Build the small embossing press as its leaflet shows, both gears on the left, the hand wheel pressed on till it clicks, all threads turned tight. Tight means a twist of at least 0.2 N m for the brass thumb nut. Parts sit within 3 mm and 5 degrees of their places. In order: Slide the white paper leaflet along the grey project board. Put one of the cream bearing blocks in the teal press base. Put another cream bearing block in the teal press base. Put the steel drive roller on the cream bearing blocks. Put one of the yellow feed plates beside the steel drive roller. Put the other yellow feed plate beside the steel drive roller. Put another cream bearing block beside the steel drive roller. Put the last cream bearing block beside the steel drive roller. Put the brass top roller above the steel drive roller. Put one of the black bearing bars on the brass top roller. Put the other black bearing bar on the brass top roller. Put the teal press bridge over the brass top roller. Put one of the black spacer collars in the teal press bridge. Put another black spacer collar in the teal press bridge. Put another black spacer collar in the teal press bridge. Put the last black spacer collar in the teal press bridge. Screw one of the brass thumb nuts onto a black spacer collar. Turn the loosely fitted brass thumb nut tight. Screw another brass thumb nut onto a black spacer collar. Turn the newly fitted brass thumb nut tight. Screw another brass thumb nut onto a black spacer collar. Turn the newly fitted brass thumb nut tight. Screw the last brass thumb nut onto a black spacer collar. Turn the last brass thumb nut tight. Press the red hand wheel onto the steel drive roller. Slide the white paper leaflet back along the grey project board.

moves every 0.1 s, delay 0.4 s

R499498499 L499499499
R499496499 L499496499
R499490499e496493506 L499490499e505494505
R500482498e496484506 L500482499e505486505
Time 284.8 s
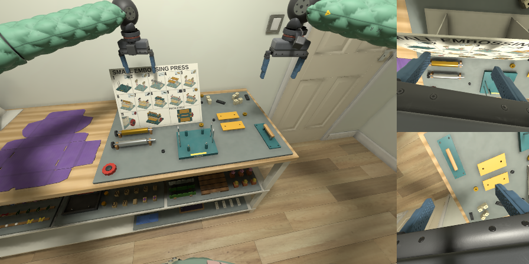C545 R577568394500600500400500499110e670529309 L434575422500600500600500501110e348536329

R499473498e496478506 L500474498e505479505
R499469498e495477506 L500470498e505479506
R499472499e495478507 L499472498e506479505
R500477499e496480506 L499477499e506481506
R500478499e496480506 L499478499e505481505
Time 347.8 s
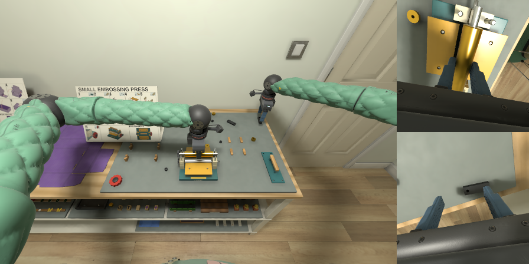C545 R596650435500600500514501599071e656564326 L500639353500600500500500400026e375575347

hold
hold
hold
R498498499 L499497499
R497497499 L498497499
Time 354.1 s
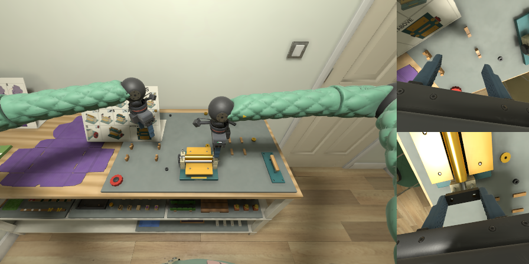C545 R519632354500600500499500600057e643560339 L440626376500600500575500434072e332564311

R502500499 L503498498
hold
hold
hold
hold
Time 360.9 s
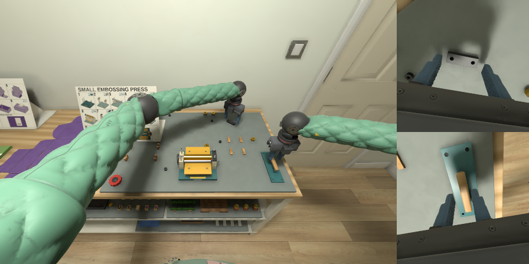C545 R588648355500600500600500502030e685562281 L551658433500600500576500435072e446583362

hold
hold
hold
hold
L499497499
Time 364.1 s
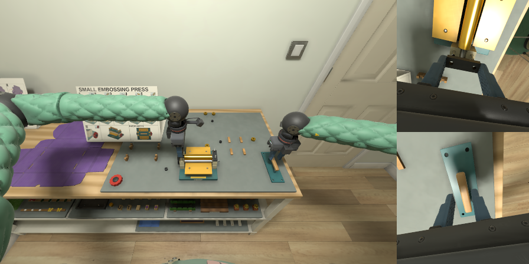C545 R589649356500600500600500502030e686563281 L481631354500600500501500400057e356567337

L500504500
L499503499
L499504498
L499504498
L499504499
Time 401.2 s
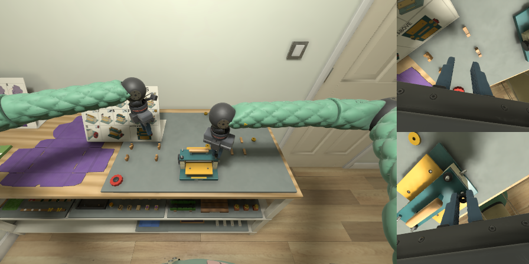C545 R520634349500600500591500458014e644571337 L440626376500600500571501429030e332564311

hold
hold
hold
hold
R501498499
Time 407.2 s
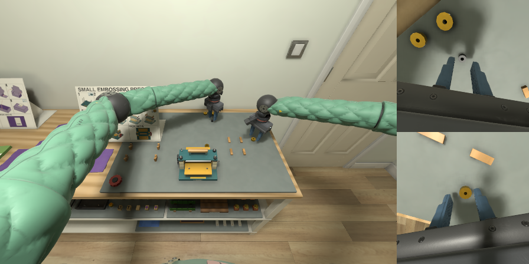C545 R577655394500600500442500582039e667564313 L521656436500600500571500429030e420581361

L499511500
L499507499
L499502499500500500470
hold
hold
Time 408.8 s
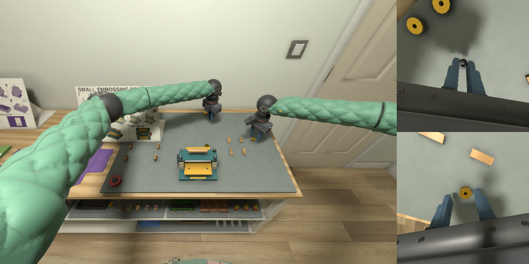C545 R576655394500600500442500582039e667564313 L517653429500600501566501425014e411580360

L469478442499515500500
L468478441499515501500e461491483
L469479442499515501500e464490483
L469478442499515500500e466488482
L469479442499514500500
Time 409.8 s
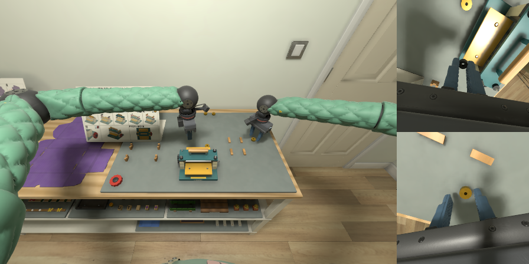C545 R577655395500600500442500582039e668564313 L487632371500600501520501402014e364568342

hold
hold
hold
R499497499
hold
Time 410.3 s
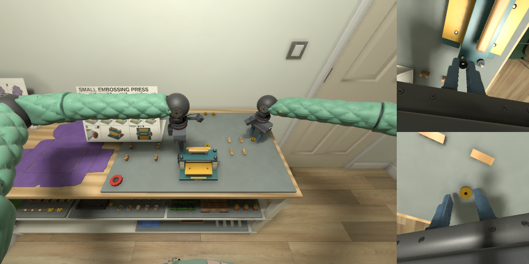C545 R577655395500600500442500582039e668564314 L481632359499600500509500400014e357569337

L499500499
L499502499
L499503498
L499504498
L499504499
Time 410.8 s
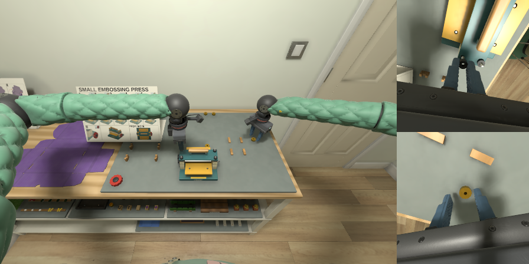C545 R577655395500600500442500582039e668564314 L481632359499600500509500400014e357569337

L499504499
L499504499
L499504499
L499503499500500499500
hold
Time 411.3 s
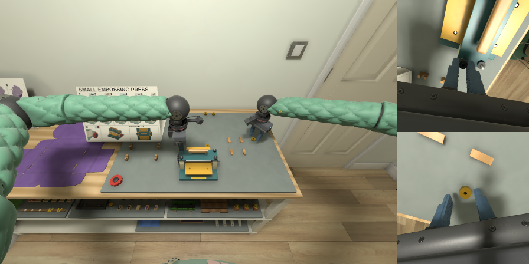C545 R577655395500600500442500582039e668564313 L481634358499600500509500400014e357570337

hold
hold
R499504501 L499503499
R499510503 L499507499
R499513502 L499507499e504502502
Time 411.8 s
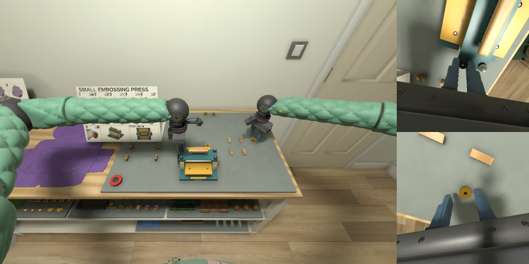C545 R577655395500600500442500582039e668564313 L481636358500600500509500400014e357571336

R499512501 L499504499
R499507499
R499502499501500500471 L499500498500500500510
R499499499
hold
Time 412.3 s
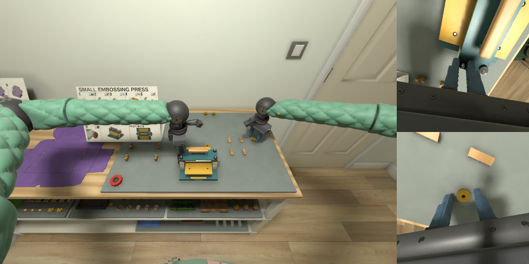C545 R577660396500600500442500582039e667566314 L481639358500600500509500400014e357572336

hold
R499497499 L499497499
R498490498500499500500 L499490499
R496481496500496499500 L497481500500498500500
R485474487500484499500 L490471503500490500500
R472473477500471500500 L481466507501480500500
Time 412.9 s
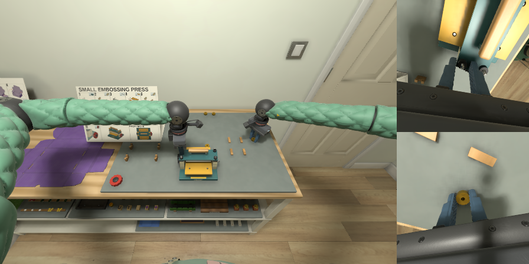C545 R577661396500600500442500582023e667567315 L481639358500600500509500400024e357572336

R461474469500460500500e490492513 L469474512501468500500
R457477466499455500500e488492516 L461489515500460500515
R455477465499453500500e485491519 L457498517499455500500
R455478465499452500500e484491520 L457500518500454500500
R456477465500452500500 L457499518500453500500
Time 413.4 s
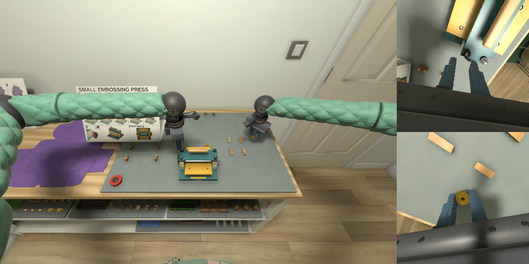C545 R571653391500600501426499567023e667564314 L477629360500600500523500403024e353567334

R457478465500453500500 L458498517500455500500e479498477
R456478464500453500500 L460499516500456500500
R455477463499451500500 L463498516501459500500
R456478464499452500500e471490528 L472499512500469500500
R457479465499453500500e469487529 L481498508500479500500
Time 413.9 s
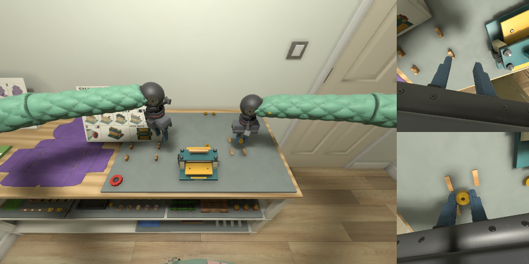C545 R550642374500600500400500491023e662558322 L457626369500600500584500446039e340566321

R463482470500459500500 L491498503500489500500
R470486474500466500500
R481498483500478500500 L501499499
R491508490500488500500
R497510496
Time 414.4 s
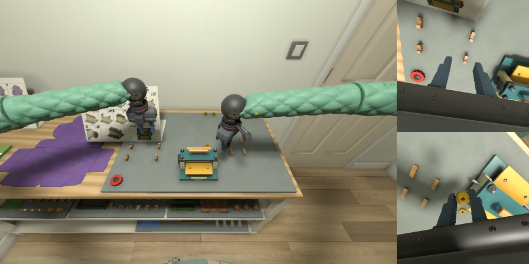C545 R528631356500600500441500420023e650552334 L440626376501600500600499505039e332565311

hold
R501499499
hold
hold
hold
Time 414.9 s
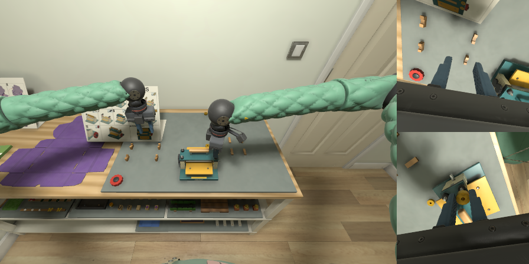C545 R519631349501600500473500404023e642552341 L440626376501600500600499509039e332566311

R502499500 L502498499
R503499500 L503498499
R503499499
hold
hold
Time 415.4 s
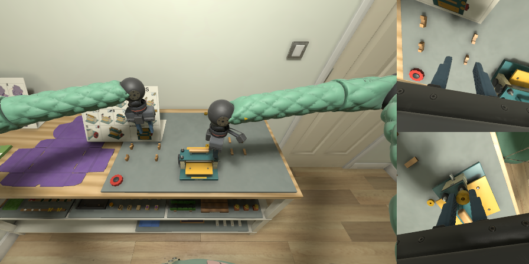C545 R519631349501600500473500404023e642552341 L439626376501600500600499509039e332566310

hold
R501500499
R501502499
R502503499
R502503499
R501503499
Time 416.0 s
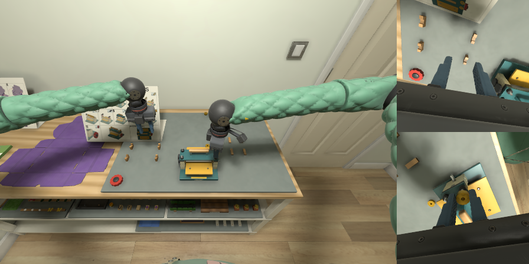C545 R519631349501600500473500404023e642552340 L440626376501600500600499509039e332566311

R500503498
R500502498
R501502499
R501502499
R501503499
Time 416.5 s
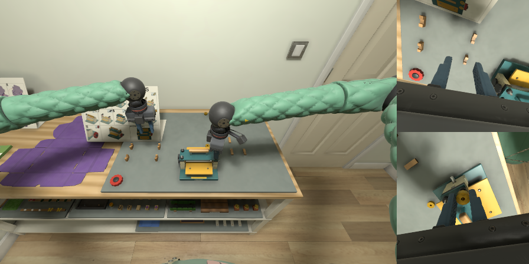C545 R519633349501600500473500404023e642553340 L440626376501600500600499509039e332566311

R501502499
R501499499
hold
hold
hold
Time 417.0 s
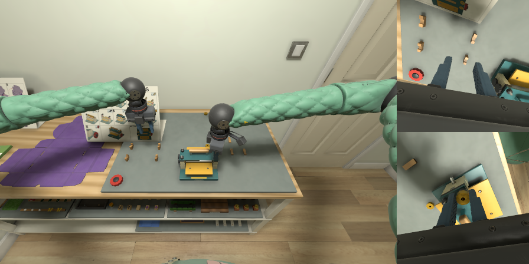C545 R520635349501600500473501404023e642555340 L440626376501600500600499509039e332566311

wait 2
R501499498500523501500
R501499498500546501500
R501499498500558500500e502512499
R501499499500558500500
R501499499500559500500e501511499
R502499499500559500500
R502500499500558500500e500511499
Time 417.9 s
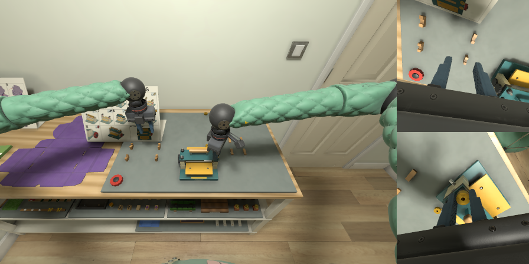C545 R520635349500600500445500416022e643557340 L440626376501600500600499509039e332566311

R502500499500558500500
R502500499500559500500
R503500499500558500500e501511498
R503500499500559500500
R503500499500559499500
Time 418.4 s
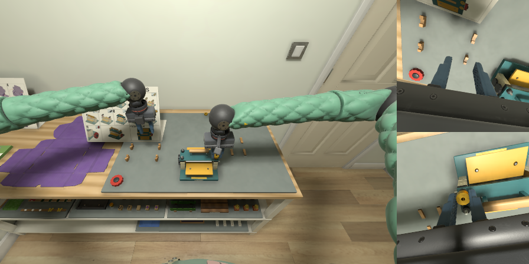C545 R519635349500600500400500504022e644562339 L440627376501600500600499509039e332566311

R503500498500560499500e500513499
R503500498500560499500
R504501498500560499500e499511499
R504501498500559499500e498512499
R504501497500558499500e498512499
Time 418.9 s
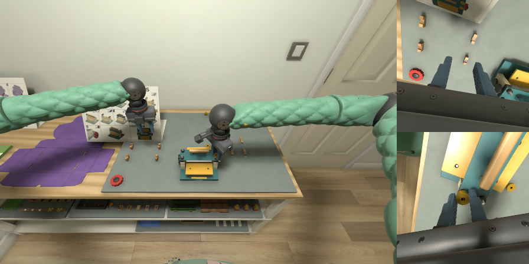C545 R519635349500600500452500588022e645568338 L440626376501600500600499509039e332566311

R503501497499559500500e498514498
R503501497499558500500
R503501497499559500500
R503501497499559500500
R503501497499560500500e499514497
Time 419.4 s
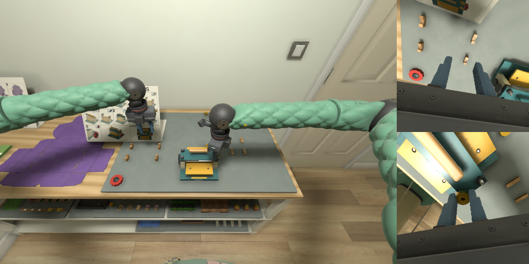C545 R519635349500600501552500585022e645572337 L440626376501600500600499509039e332565311

R502501497499559500500
R502502497499559500500
R502502497499559500500e498516497
R502502497499558500500
R502502497499558500500
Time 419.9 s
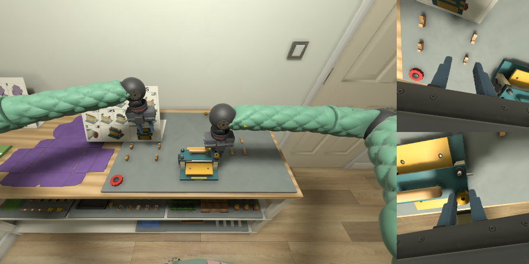C545 R519635349500600501600500499022e645579335 L440626376501600500600499509039e332565311

R502502497499541500500e498510498
R501502497499519500500
hold
hold
R501499499500500500500
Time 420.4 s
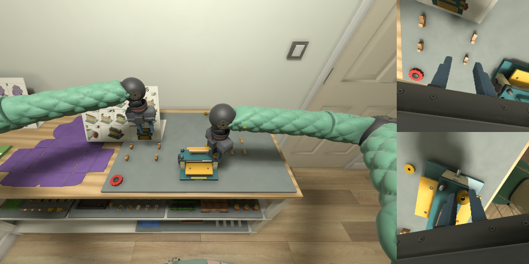C545 R520635349500600501549501413022e645586333 L440626376501600500600499509039e332566311

hold
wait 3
R501500498500478500510
R501502498499457500506
R501502497499445500500e499488504
R501502497500443500500
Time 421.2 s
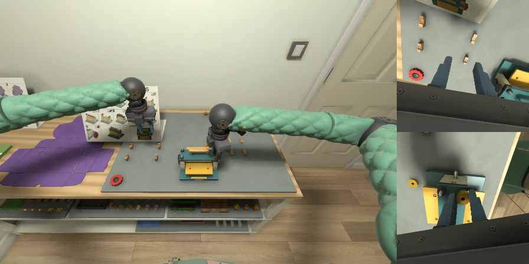C545 R519635349500600500533500406022e644586333 L440626376501600500600499509039e332566311

R501498499501440500500
R501498499500440500500
R501498499500441500500e499487504
R501499499500440500500
R501499499500441500500
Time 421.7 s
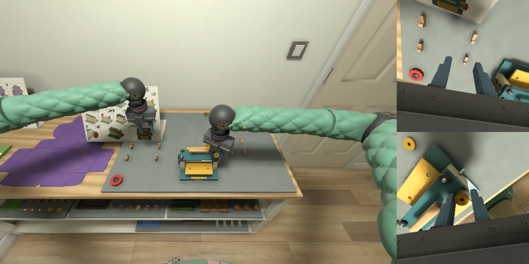C545 R519636349500600500591500458028e644582334 L440626376501600500600499509039e332566311

R501499499500442500500e500489503
R501498499500442500500
R501498499500441500500
R501499499500440500500e499489503
R501499499500440500500
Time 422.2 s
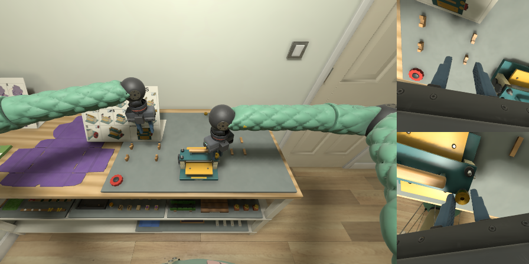C545 R520636349500600500581500558028e644576336 L440626376501600500600499509039e332566311

R501499499499442500500
R500499499499442500500e497490504
R501499499500441500500
R501498499500440500500
R501498499500441500500e499492502
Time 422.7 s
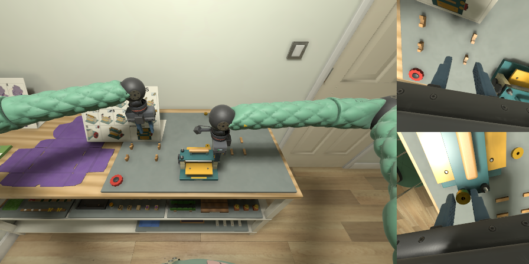C545 R520636349500600500491500600028e644570337 L440626376501600500600499509039e332566311

R501499499500442500500
R501499499500440500500e498488503
R500499498499440500500
R501499498499441500500
R501499499500441500500
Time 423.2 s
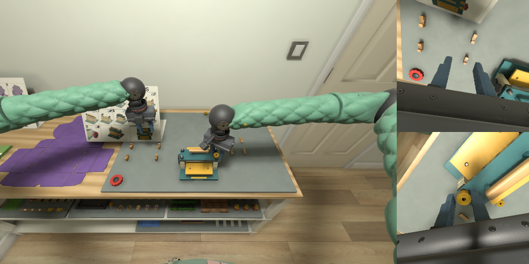C545 R520636349500600500409500542028e644564339 L440626376501600500600499509039e332566311

R501499499500441500500e497490503
R500498499500440500500
R500498499500442500500
R501499499500465500482
R501499499500510500500e499501501
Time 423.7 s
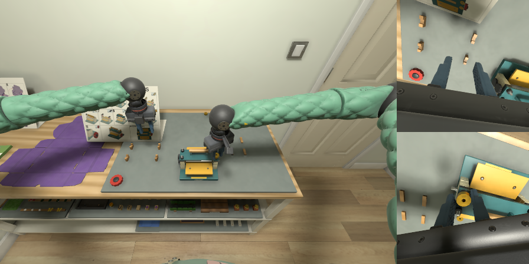C545 R520636349500600500419500442028e643559339 L440626376501600500600499509039e332566311

R501499499500545500500
R501499498500558500500
R501499498500559500500
R501499499500559500500e501511499
R501499499500560500500
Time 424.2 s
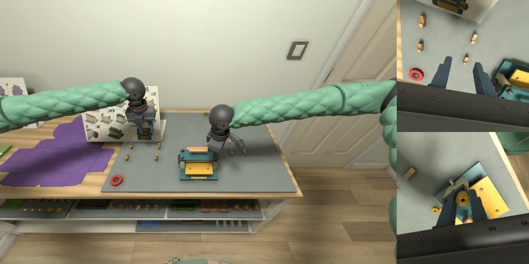C545 R520636349500600500450500413023e643555340 L440626376501600500600499509039e332565311

R502499499500560500500
R502499499500560500500e501512498
R502499499500559500500
R502499499501559500500
R503499499500558499500e500511499
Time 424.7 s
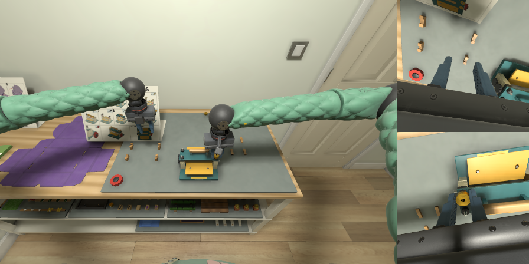C545 R519636349500600500400500500023e643560339 L440626376501600500600499509039e332565311

R503499499500559500500
R503499499500560500500
R503499498500560499500e499513499
R502499498500559499500
R502499498500559499500
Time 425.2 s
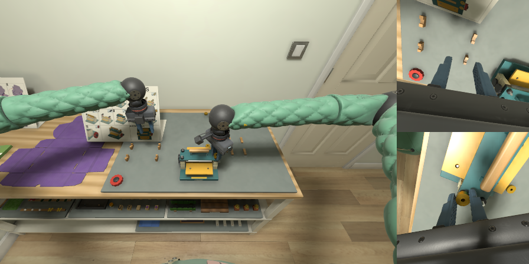C545 R519636349500600500450500586023e644566338 L440626376501600500600499509039e332566311

R502499498500558500500e499512498
R502499498500558500500
R502499498500559500500
R502499498500560500500e499513498
R502499498500559500500
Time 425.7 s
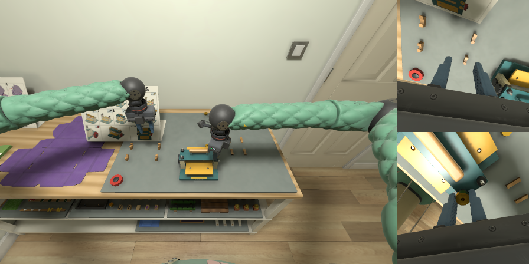C545 R519636349500600500550500586022e645572337 L440626376501600500600499509039e332565311

R502499498499559500500
R502499498499559500500e499514497
R502499498500560500500
R502499498500560500500
R502499498500559500500e498515497
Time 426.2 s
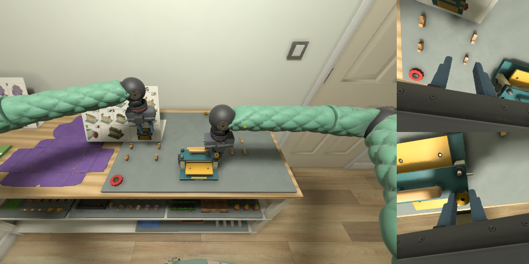C545 R519636349500600501600500500022e645578335 L440626376501600500600499509039e332565311

R502499498500553500500
R502499498500531500500
hold
hold
R501499499500500500500
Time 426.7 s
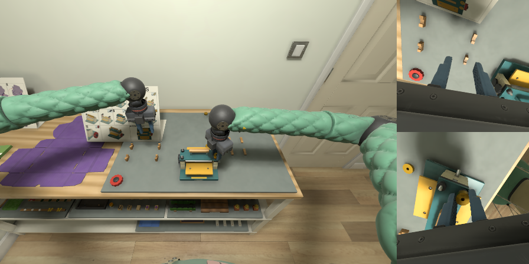C545 R519636349500600500550500414022e644585334 L440626376501600500600499509039e332565311

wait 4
R501499499500500500500
hold
hold
hold
R502499499500478500510
R502499498500457500506
R502499498500446500500e502488503
R501498499500442500500
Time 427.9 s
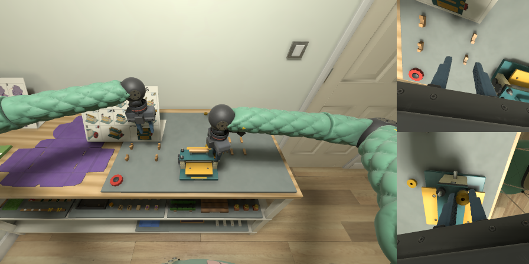C545 R519636349500600500533500406022e644587333 L440626376501600500600499509039e332566311

R501498499500441500500
R501498499500441500500e500487504
R501499499500440500500
R501499499500441500500
R501499498500440500500e500488503
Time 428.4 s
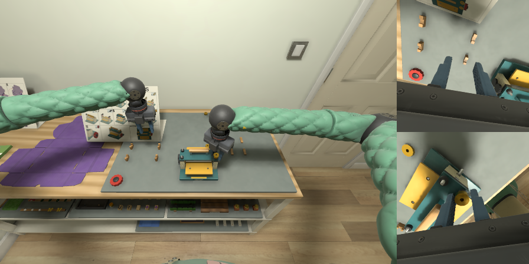C545 R519636349500600500586500449028e644583334 L440626376501600500600500509039e332566311

R501498499500441501500
R501498499500441500500
R501499499500442500500e500489503
R501499499500441500500
R501498499500441500500
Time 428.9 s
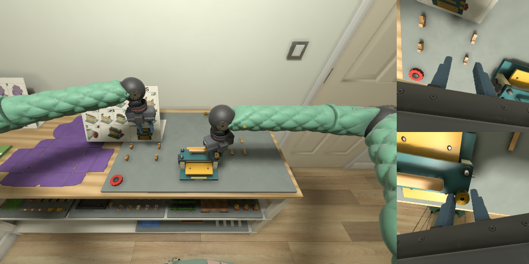C545 R520636349501600500587499549028e644576336 L440626376501600500600499509039e332566311

R500499499499440500500e498489504
R501498499499441500500
R501499499500440500500
R501499499500442500500e498491503
R500499499500442500500
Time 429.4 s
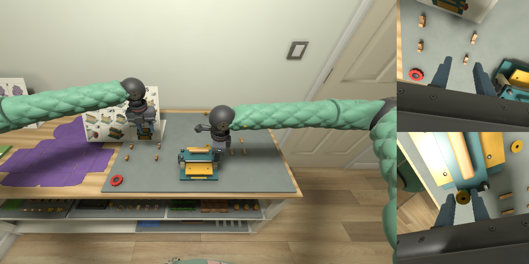C545 R520636349500600500501500600028e644570337 L440626376501600500600499509039e332566311

R501498499500441500500
R501498499500441500500e499491502
R501499499499440500500
R500499498499440500500e496489504
R501499499500441500500
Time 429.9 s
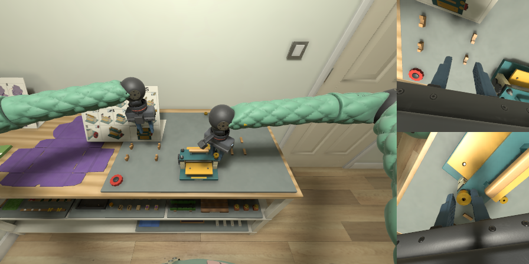C545 R520636349501600500414500551028e644564339 L440626376501600500600499509039e332565311

R501498499500440500500
R501499499500440500500e496491503
R501499499500441500500
R501499499500465500482
R501498499500510500500
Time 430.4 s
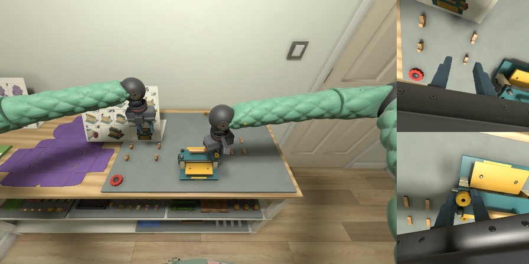C545 R520636349500600500413500452028e643559340 L440626376501600500600499509039e332566311

R501499499500545500500e499508500
R501499498500557500500
R501499499500559500500
R501499499500559500500
R501499499501559500500e501511499
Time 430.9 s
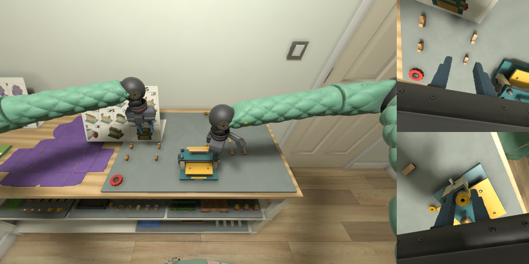C545 R520636349500600500458500409024e643556340 L440626376501600500600499509039e332565311

R502499499501560500500
R502499499500560500500
R502499499500559500500e502512498
R502499499500560500500
R503499499500561500500
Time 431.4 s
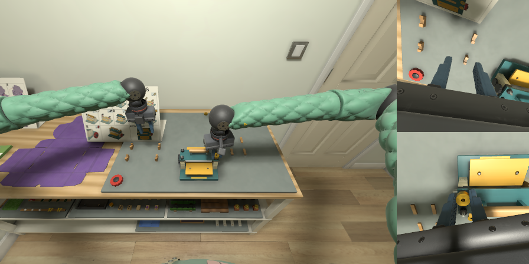C545 R519636349500600500401500488023e643561339 L440626376501600500600499509039e332566311

R503499499500560500500e500511498
R503499499500559499500
R503499498500559499500
R503499498500559499500
R503499498500560499500e499512499
